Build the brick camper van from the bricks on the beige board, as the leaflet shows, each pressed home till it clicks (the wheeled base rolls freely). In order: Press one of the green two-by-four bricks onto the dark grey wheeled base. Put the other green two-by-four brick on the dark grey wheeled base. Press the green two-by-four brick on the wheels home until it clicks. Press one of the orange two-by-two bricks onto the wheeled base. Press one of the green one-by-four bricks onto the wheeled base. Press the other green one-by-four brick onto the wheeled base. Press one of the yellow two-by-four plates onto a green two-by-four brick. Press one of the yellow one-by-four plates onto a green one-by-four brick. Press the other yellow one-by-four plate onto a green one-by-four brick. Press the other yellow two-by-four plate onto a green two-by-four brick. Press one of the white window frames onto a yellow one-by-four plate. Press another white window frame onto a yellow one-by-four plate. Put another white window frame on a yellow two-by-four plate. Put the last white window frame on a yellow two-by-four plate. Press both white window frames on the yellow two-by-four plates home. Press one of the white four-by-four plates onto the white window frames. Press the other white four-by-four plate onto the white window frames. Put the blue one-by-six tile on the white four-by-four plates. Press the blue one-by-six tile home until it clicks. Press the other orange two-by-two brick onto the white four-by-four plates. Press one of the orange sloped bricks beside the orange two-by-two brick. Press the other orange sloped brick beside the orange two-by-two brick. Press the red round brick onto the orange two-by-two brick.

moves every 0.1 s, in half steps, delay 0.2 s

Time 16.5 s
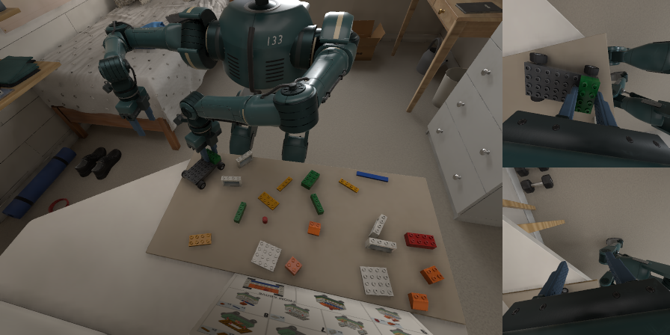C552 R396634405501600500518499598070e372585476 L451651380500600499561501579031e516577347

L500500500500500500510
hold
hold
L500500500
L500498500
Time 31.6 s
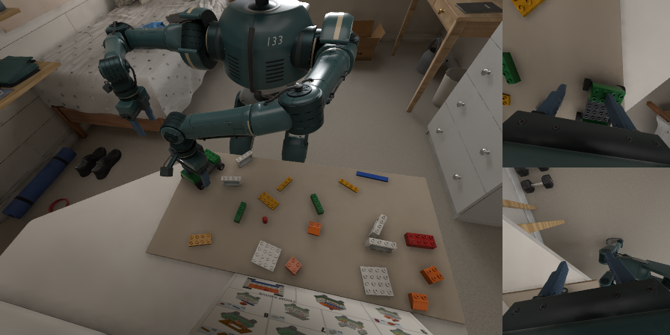C552 R396634405501600500518499598070e372585476 L444647354499600500421499561073e518577346

L524482477499490498500
L539490464500484500483
L554496450500476500500
L561500442500468500500
L563504441500464500500
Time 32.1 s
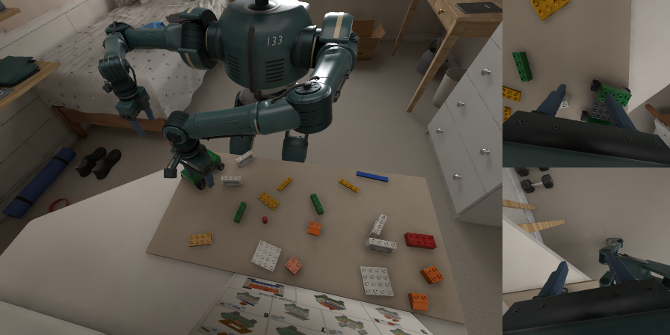C552 R396634405501600500518499598070e372585476 L449644350499600499417500556072e523575344

L563506441500462500500
L562506443499460498500
L560506444501458497500
L560504444502458499500
L560504444500458500500
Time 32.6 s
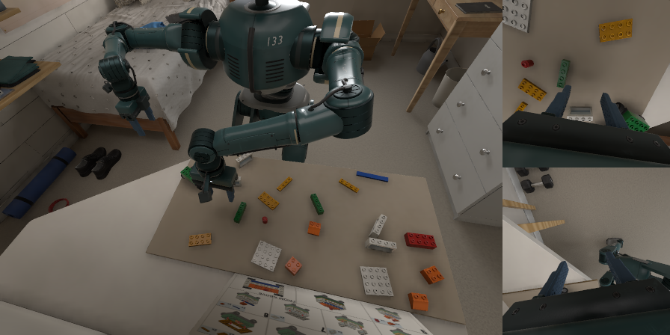C552 R396634405501600500518499598070e372585476 L467644334499600499403500524056e541574339

L559506445500456500500
L558506444500456500500e541492499
L559506445499456498500e539496500
L559502445499458498500e540498502
L560504444500458500500
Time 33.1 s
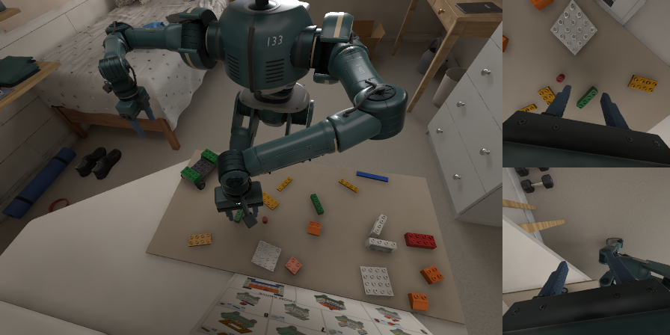C552 R396634405501600500518499598070e372585476 L483646318499600500401499483056e554574337

L561504442500460500500
L563506441500462500500
L563506441499464498500
L559508445499470498500
L551510452500476500500
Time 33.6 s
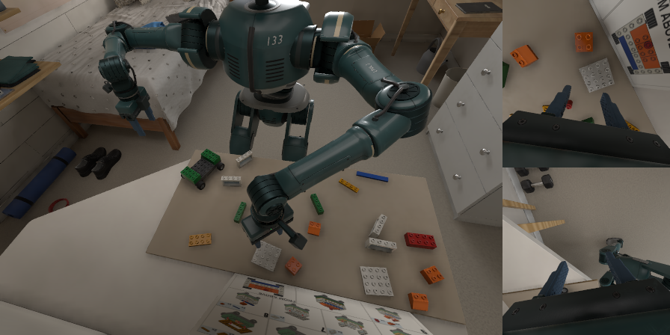C552 R396634405501600500518499598070e372585476 L500647302499600499416499446056e565575338

L541512463500482500500
L530512471500488500500
L516512484500494500500
L506510494
L501506497
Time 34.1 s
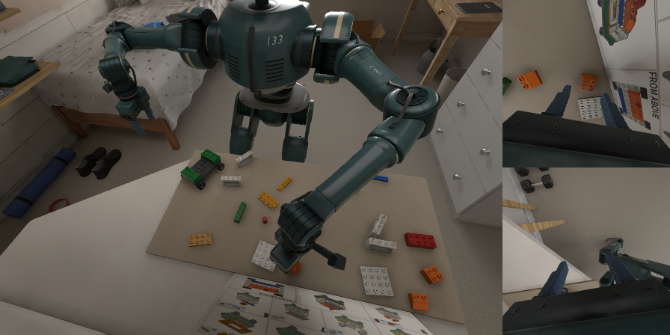C552 R396634405501600500518499598070e372585476 L513649290500600499429500429056e569577338

hold
L500500500
hold
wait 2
L500512500
L499524498
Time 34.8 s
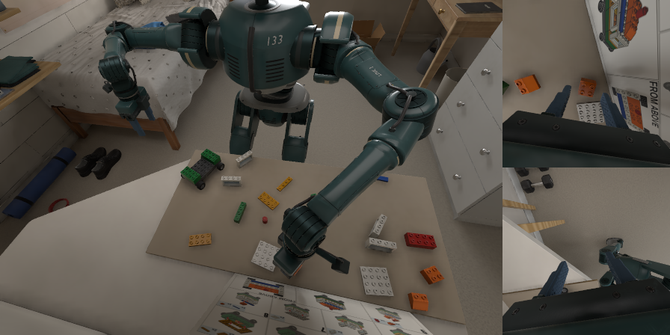C552 R396634405501600500518499598070e372585476 L514651289500600499430499429056e569578338

L499528498
L500526500498500501488
L500520500
L500512500
L500506500
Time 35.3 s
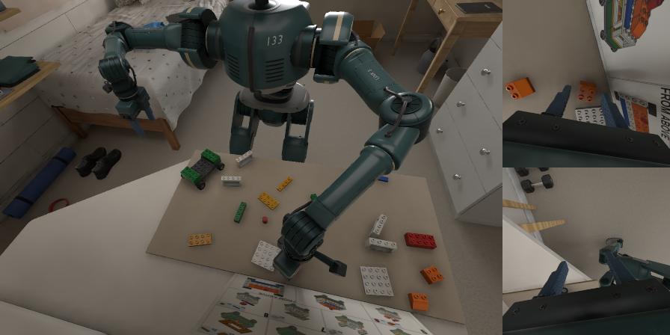C552 R396634405501600501518499598070e372585476 L514656289500600499430499429056e568581338

L500502500
hold
L500500500500500500460
L500500500500500500460
L500500500500500500465
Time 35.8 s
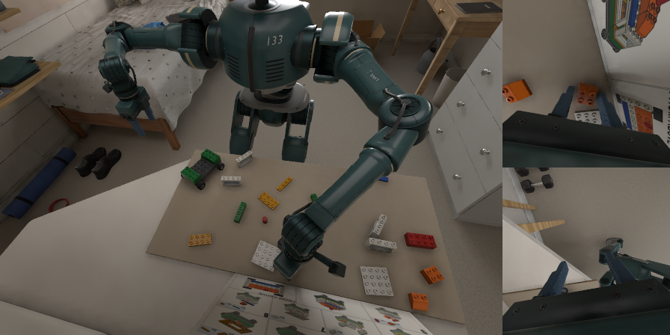C552 R396634405501600501518499598070e372585476 L514658289499600499430499429044e568582338

hold
hold
hold
L497488502
L494474506500502500500
L484466521500506500500
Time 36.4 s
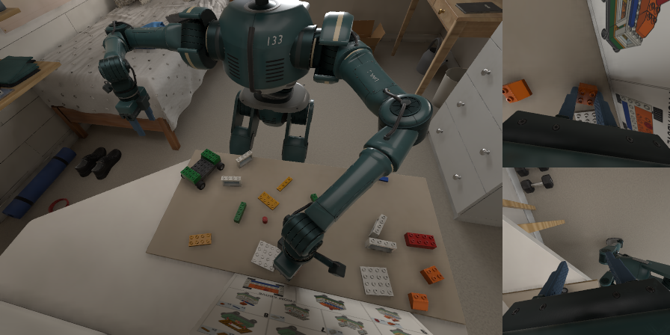C552 R396634405501600501518499598070e372585476 L514658289499600499430499429031e568582338

L471466538500512500500
L456472553501518497500
L446480566502526499500
L442486572500532500500
L444488571500534500500e478482499
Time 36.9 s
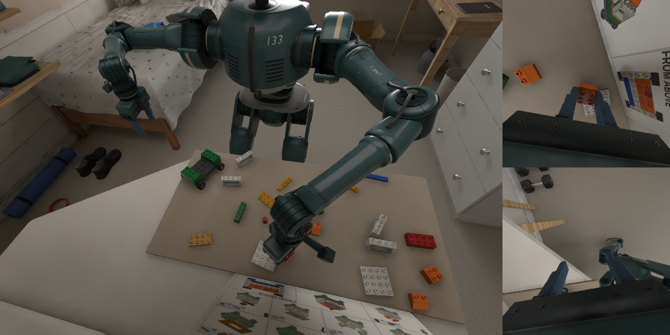C552 R396634405501600501518499598070e372585476 L508650297500600498424499435031e568577338

L443490570501534502500
L443492570503536501500
L444492567500540500500
L446492566500540500500
L446490566500540500500
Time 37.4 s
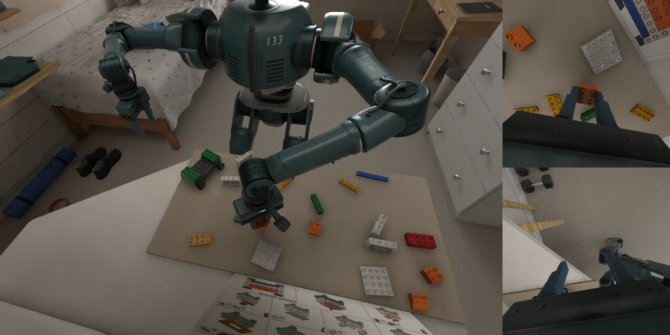C552 R396634405501600501518499598070e372585476 L492647317500600499407499463031e562573338

L447490568500540500500
L448492567502540499500
L447492565503540501500
L446492566501540502500
L446492566500540500500
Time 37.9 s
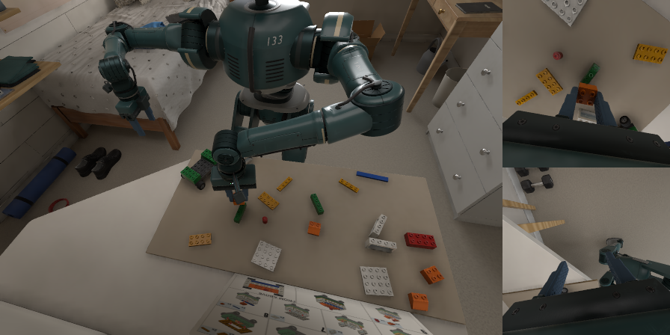C552 R396634405501600501518499598070e372585476 L477645335500600499400500501031e550572338

L445492569500538500500
L445492569500536500500
L443490570500534500500e433492520
L443490570501532502500
L446494563501528502500
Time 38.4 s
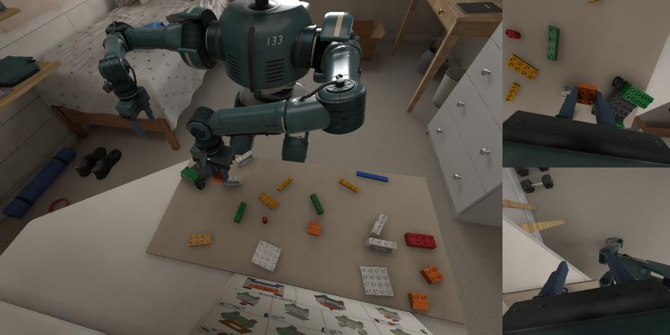C552 R396634405500600501518499598070e372585476 L461643354500600499407500538031e534572340

L454498556500522500500
L464502546500516500500
L473506534501510502500
L483508519501506502500
L492508509
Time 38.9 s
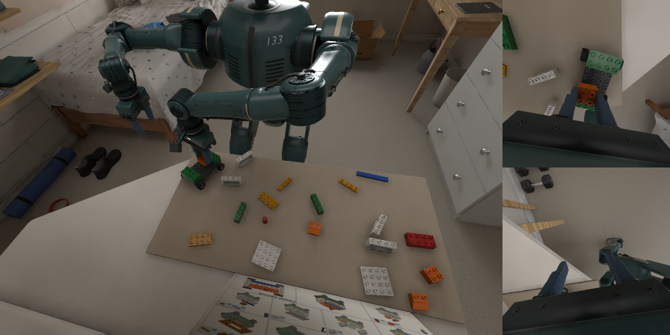C552 R396634405501600501518499598070e372585476 L448641370500600499419501559031e518572347

hold
hold
hold
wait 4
L499510498
L499518498
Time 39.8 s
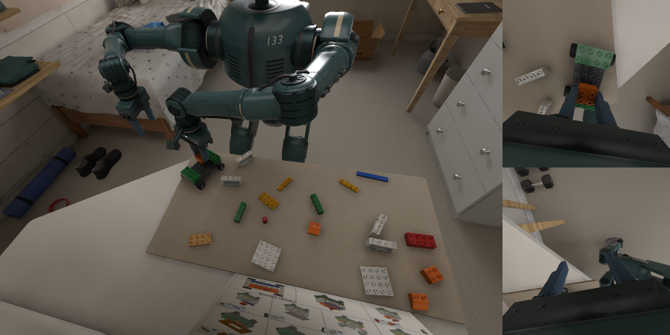C552 R396634405501600500518499598070e372585476 L446643373499600500421500561031e515573348

L500520500
L501518502
L501516502
L502514503
L501512502
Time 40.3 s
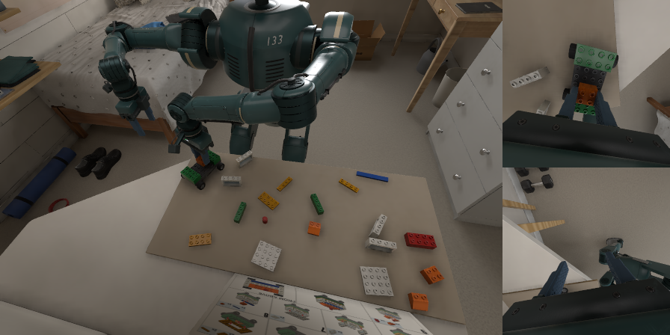C552 R396634405501600500518499598070e372585476 L446647373499600500421500561031e515575348

L500510500
L500512500
L501514502
L501518502
L500520500
